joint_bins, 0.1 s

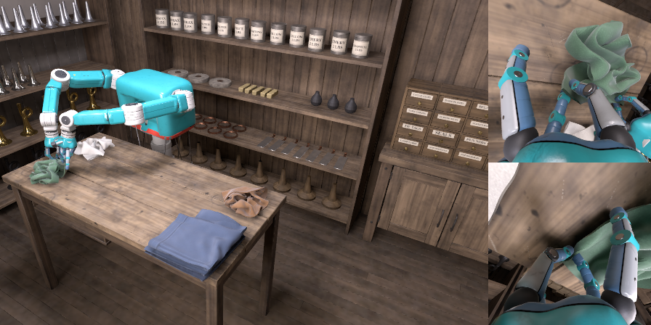R joints 99 41 -106 78 106 -62 42, 558 -176 824, 7 0 -100, 98 16 7, 0, tips 0 0 122, 76 0 122, 0 13 122, -75 0 122. L joints 97 22 -83 60 -90 70 34, 600 9 896, 25 -12 -96, 87 -41 28, 0, tips 0 8 126, 76 0 122, 0 -5 128, -76 0 122. Torso joints 368. Base. Camera 1314 1552 1774, -71 -50 -50, -59 81 3

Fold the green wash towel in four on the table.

132 130 130 131 129 124 131 0 128 128 128 128 128 128 128 128 128 128 128 128 131 134 128 137 129 132 137 0 128 128 128 128 128 128 128 128 128 128 128 128 128 128 128 128
